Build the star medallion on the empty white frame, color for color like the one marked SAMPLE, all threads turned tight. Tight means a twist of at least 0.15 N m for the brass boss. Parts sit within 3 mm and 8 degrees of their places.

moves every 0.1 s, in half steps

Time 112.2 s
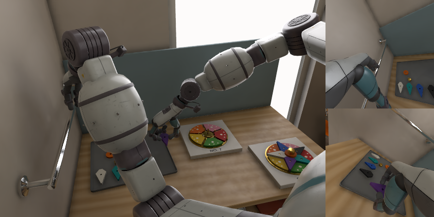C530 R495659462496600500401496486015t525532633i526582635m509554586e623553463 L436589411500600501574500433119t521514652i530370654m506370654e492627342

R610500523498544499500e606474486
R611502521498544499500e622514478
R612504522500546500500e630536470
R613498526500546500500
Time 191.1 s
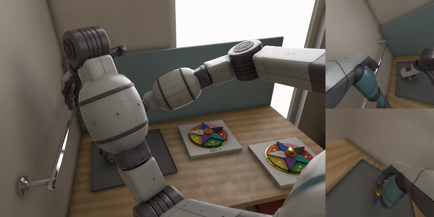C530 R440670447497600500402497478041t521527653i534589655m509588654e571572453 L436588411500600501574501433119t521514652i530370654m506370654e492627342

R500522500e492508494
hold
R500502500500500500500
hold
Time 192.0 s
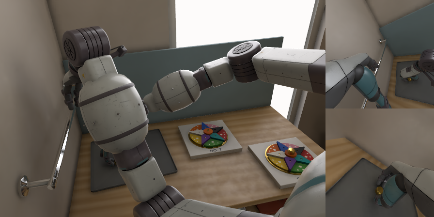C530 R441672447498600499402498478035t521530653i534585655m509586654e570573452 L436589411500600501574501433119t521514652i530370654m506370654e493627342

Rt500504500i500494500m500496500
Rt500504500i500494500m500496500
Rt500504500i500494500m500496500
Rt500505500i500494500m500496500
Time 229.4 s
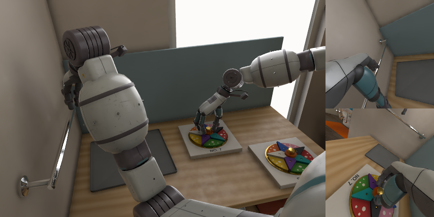C530 R544661481498600500404498474034t522531653i534585655m509585655e666567451 L436588411500600501574501433119t521514652i530370654m506370654e492627342

R501504503498416499500
R498498506500402500500
R498500504500390500500e392532530
R499500502499390497500
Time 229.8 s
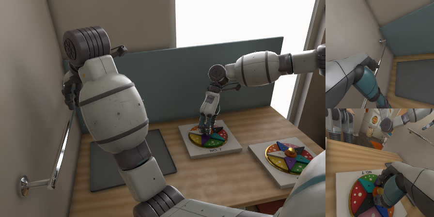C530 R544661481497600498449497414034t522531653i534585655m509585655e651574455 L436589411500600500574501433119t521514652i530370654m506370654e492627342

R497498503500404496500
R499502502500436494500
R501502503502470496500
hold
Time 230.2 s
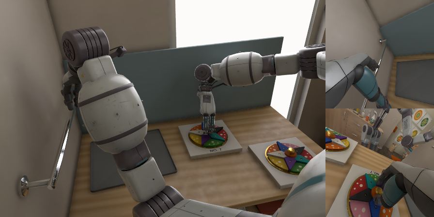C530 R544661482498600498485497401034t522531653i534585655m509585655e637577458 L435589411500600501574501433119t521514652i530370654m506370654e493627342

hold
hold
hold
hold
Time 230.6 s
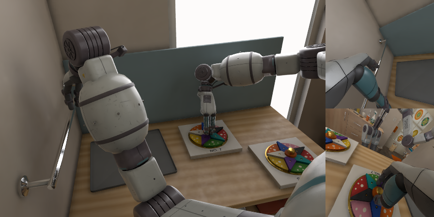C530 R544661482499600498484498401034t522531653i534585655m509585655e637577458 L436589411500600501574501433119t521514652i530370654m506370654e493627342

hold
hold
R502500501i500498500m500499500
Rt500504500i500495500m500495500
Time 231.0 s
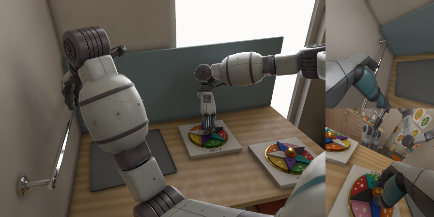C530 R544661482499600498484498401034t522531653i534584655m509585655e636577458 L436588411500600501574501433119t521514652i530370654m506370654e493627342

Rt500505500i500494500
R499500502500502500500i500494500m500494500
Rt499500500i500494500m500494500
Rt499499500i500494500m500499500
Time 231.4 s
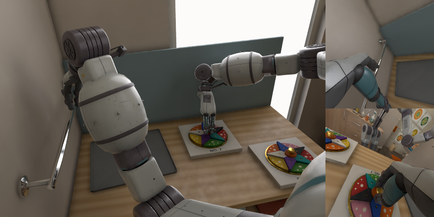C530 R544661482499600498484498401024t522534653i534576655m509580656e637577458 L436588411500600501574501433119t521514652i530370654m506370654e493627342

R500502500i500494500m500499499
R499502502500506500500t500503499i500498499m500496498
R499502502500532500500t501507498i499497498m500494498e529490497
R500502500500564500500t501511498i499495498m500493498
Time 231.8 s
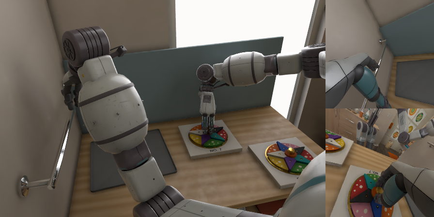C530 R544661482499600498470498405022t521535653i534575655m509580655e638577458 L436589411500600501574500433119t521514652i530370654m506370654e493627342

R503502497500594500500t501512498i499493498m499492497
R503500497500610500500i499494498e610472471
R503500497502608501500t502512497
R502500496501598503500
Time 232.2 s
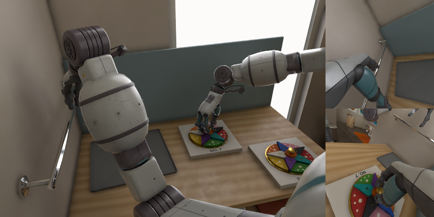C530 R544661482500600499415499448021t520536653i534574655m509581655e657572453 L436588411500600501574501433119t521514652i530370654m506370654e493627342

R500502496501586503500
R502502496501572503500
R501502498501558503500
R501502498501552503500
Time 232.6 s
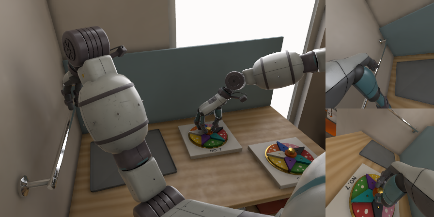C530 R544661481498600500400498493020t521536653i534573654m509581655e669567449 L436589411500600501574501433119t521514652i530370654m506370654e493627342

R500502500502552501500
R501502498500552500500
R501502498500550500500
R501502498501550498500
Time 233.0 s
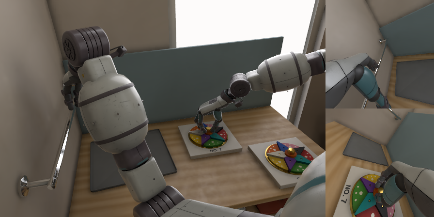C530 R543661481497600500404498529020t521537652i534573654m509582655e672565447 L436589411500600501574501433119t521514652i530370654m506370654e493627342

R502502501501550498500
R502502501501550498500
R503502499501556498500
R503502499501566498500
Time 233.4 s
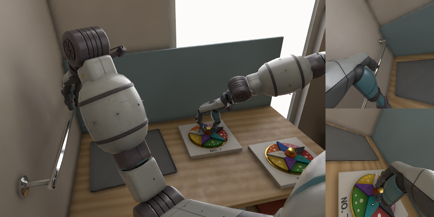C530 R543661481498600501418498557020t522538652i534573654m509582655e673567447 L436589411500600501574500433119t521514652i530370654m506370654e493627342

R503502499501572498500
R503502499501578498500e461526516
R503502499501594498500
R501502498502610496500
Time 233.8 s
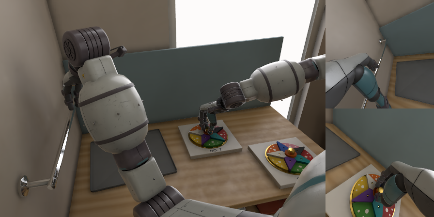C530 R543661482497600502469497595020t522538652i534574654m509583656e666572450 L436589411500600500574500433119t521514652i530370654m506370654e493627342

R501502498500618496500e394560531
R501502498500622496500
R501502498500622496500
R502502496498616495500e386558513
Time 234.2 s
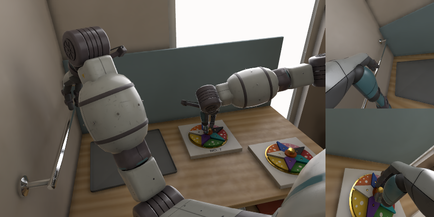C530 R543661482499600503541498591020t522537653i534574654m509582655e646584454 L436589411500600500574501433119t521514652i530370654m506370654e492627342

R502502496498594495500
R500502496498576495500e429526505
R500500496499552497500e451504508
R500500496499526497500
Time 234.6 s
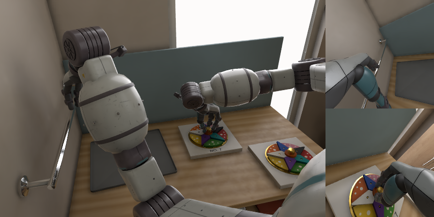C530 R544661483501600502584498554020t522537652i534574654m509582655e632589456 L436589411500600500574501433119t521514652i530370654m506370654e492627342

R500500494498508499500
hold
hold
Rt500505499i499497499m500495498
Rt500501500i500501500m500501500
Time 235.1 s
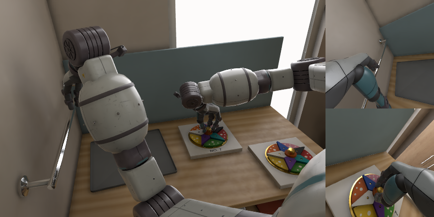C530 R544661483501600502585498553020t522537653i534574655m509582656e631589456 L436589411500600501574501433119t521514652i530370654m506370654e492627342

R500500494498498499500t500499500
R500500496498494499500i500501500m500501500
R500502496498468499500t499498500m500501500
R500502496498436499500i500501500m500502500
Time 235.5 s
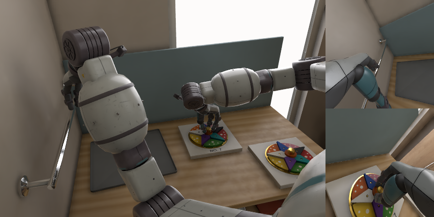C530 R543661482502600502576498564024t523536653i535577655m509583656e632588456 L436589411500600501574501433119t521514652i530370654m506370654e492627342

R502500496499406502500t500494500i500504500m500505500e577454498
R502502494499388502500t499493500i499508499m500502499
R502500494499380502500t499493500i499509499
R502500494499380502500t499498500i499505500m500499499
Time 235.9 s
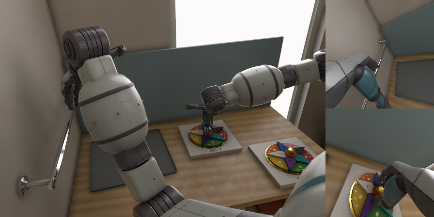C530 R543662481501600502521498598036t522529653i534584654m509586655e649579455 L436588411500600501574501433119t521514652i530370654m506370654e492627342

R503498497498380504500t500502501i500501501m500499500e613438470
R504498495498382504500
R503498497498396504500i500499500
R503500497498414504500
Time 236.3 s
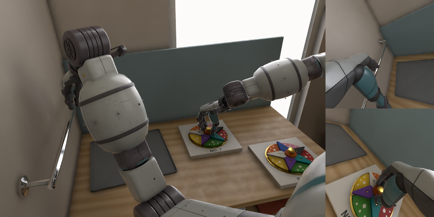C530 R544661481500600502444498583035t522531654i534585655m509587655e668569449 L436588411500600501574501433119t521514652i530370654m506370654e493627342

R501500498497424503500m500498499
R501500498497432503500
R501500498497442503500m500497499e510478498
R501500498498450504500m500496499
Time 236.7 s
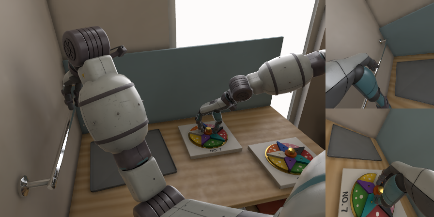C530 R544661481499600501410498544034t522531654i534585655m509586655e673565447 L436588411500600501574501433119t521514652i530370654m506370654e493627342

R503500499499452502500
R502502501497452501500
R502500501497452501500m501496499
R502500501498452499500
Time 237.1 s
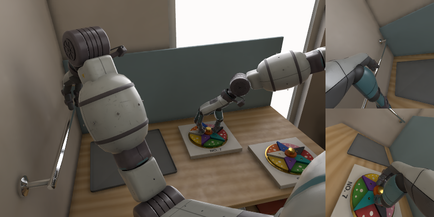C530 R544661481498600501401497512034t522531654i534585655m509586655e672563448 L436589411500600501574501433119t521514652i530370654m506370654e493627342

R503500499498452499500
R501500498498458499500m500496498
R501500498500474500500
Rm500496499
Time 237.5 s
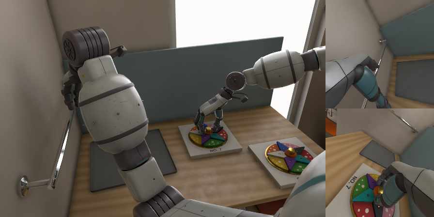C530 R544661481498600500401498488034t522531654i534585655m510585654e669565449 L436589411500600501574501433119t521514652i530370654m506370654e493627342

hold
Rm499496499
R502500501t500504500i500497500m499499500
Rt500506500i500495500m499500500
R500500504500502500500t500506500i500495500
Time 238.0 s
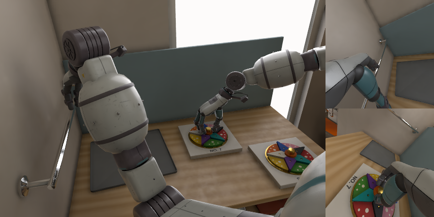C530 R545661481498600500401498488031t522533654i534584655m509585655e669565449 L436588411500600501574501433119t521514652i530370654m506370654e493627342

R498500504t499506500i500495500
Rt499506500i500495500
R497500501500502500500t499506500i500495500
R497500503t500501499i500497500
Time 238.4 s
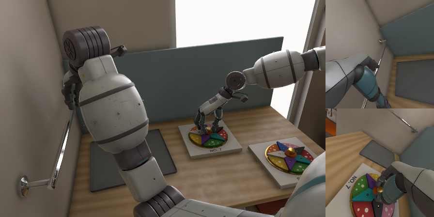C530 R545661481498600500401498490023t522538654i534578655m508586655e669565449 L436588411500600501574501433119t521514652i530370654m506370654e493627342

Rt500507498i499498499m500498499
R497502503500508500500t500511496i499496498m500496498
R498502504500528500500t501515496i499494498m500494498
R499502502500544500500
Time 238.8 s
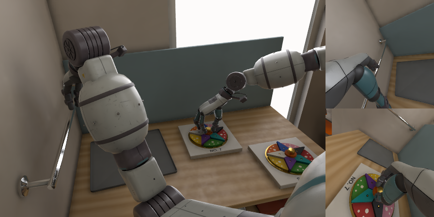C530 R544661482498600500400498498021t522539654i534577654m509584654e670565449 L436588411500600501574501433119t521514652i530370654m506370654e493627342

R497500501500550500500m500496499
R497502501502550501500m500495499
R495502502502550501500
R496502500502550501500e509514493
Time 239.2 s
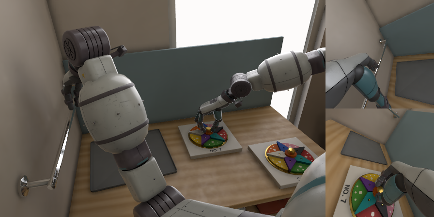C530 R544661481498600500405498532021t518539653i534576655m509584654e672564448 L436588411500600501574501433119t521514652i530370654m506370654e493627342

R496502500500554500500t506514496e507524494
R495502502501558498500e500534496
R495502502503562499500
R495502502503574499500t508514497
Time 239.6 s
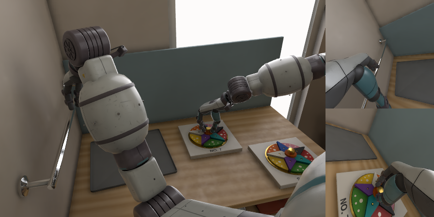C530 R544661481498600500425499566021t518539653i534576655m509584655e673569447 L436588411500600501574501433119t521514652i530370654m506370654e493627342

R495502502503588499500
R495502502503588499500
R495502502503576499500
R495502502503550497500t510515496
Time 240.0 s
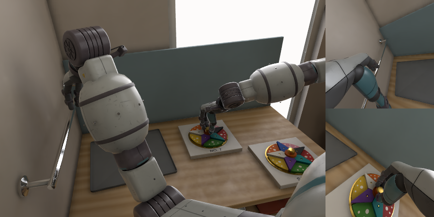C530 R544661482498600501472498596022t518538653i534576655m509585655e665577449 L436588411500600501574501433119t521514652i530370654m506370654e493627342

hold
R499502502501506498500
hold
Rt507512497i499496499
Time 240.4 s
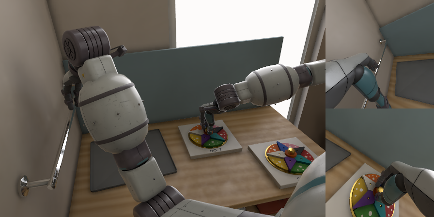C530 R543661482499600502481497598021t520539653i534576655m509585655e662579450 L436588411500600501574501433119t521514652i530370654m506370654e493627342

Rt502505499i499498499m500498499
R501502503t499500500i500501500m500501500
R504502502t499499500
R504502500499498497500t500499500i500501500
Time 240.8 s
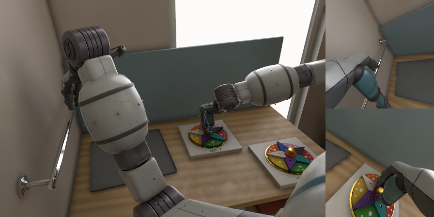C530 R543661482499600502481497598023t520537654i534576654m509585655e662579450 L436588411500600501574501433119t521514652i530370654m506370654e493627342

R504502500499478497500t500499500i500502500m500502500
R503502499500452500500t500498500i500503500m500503500
R504502500499428502500t500493500i500507500m500505500e549456486
R504502500499416502500t500492499m500503500
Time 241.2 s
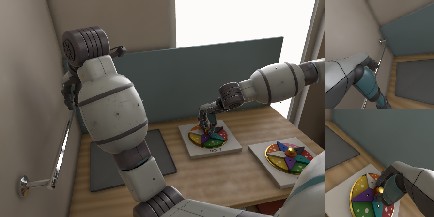C530 R543661482499600502461498592027t520536654i534579655m509588655e668574448 L436589411500600501574500433119t521514652i530370654m506370654e493627342

R504500502499416502500t501493499m500501500
R502498501499426502500t501498500m500498500
R500498500497436501500t501501500m500497500
R500498500497440501500t500502500m500497500e504480502
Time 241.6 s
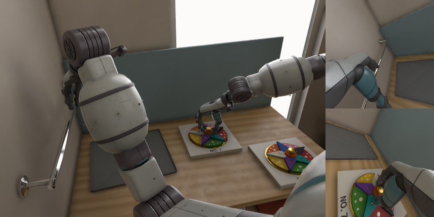C530 R544661482499600502419498558037t521529653i534584655m509589655e674568447 L436588411500600501574501433119t521514652i530370654m506370654e492627342

R500500500497444501500t500502500m500497500
R500500504498448504500
R499500502498460504500
R499498502499480502500
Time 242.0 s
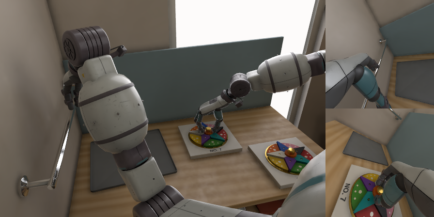C530 R544661482498600501402498521034t521531653i534584655m509585655e673567447 L436588411500600501574501433119t521514652i530370654m506370654e492627342

hold
hold
hold
hold
Rt500501500i499498500m500498500
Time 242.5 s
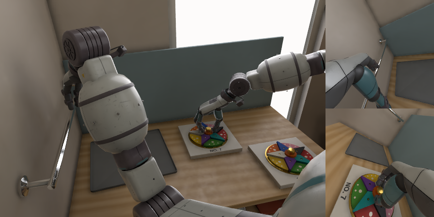C530 R544661482498600501402498519033t521531653i534584655m509585655e673567447 L436588411500600501574501433119t521514652i530370654m506370654e492627342

Rt500504500i499495500m500494500
hold
Rt500504500i500495500m500498500
R501500498500502500500t500504500i500495500m500500499
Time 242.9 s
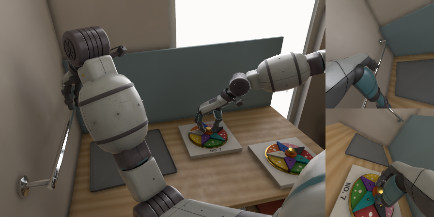C530 R544661482498600501402498519025t521535653i533578655m509582655e673567447 L436589411500600501574501433119t521514652i530370654m506370654e492627342

Rt500504500i500495500
Rt500505500i500495500
R500500500500502500500t501504499i500498499m500496499
R500500500500508500500t501512497i499495498m500492498
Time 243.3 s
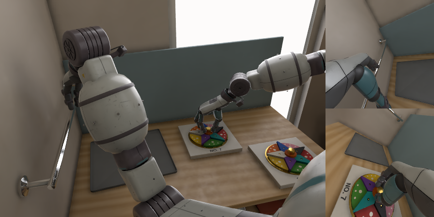C530 R544661482498600501402498521022t521537653i534575655m509583655e673567447 L436589411500600501574501433119t521514652i530370654m506370654e492627342

R500502500500516500500t502517495i499493497m499489496
R500502500500526500500t502518494i499492497
R500500500500532500500t503517495
R499500502500532500500t504515496i498493498
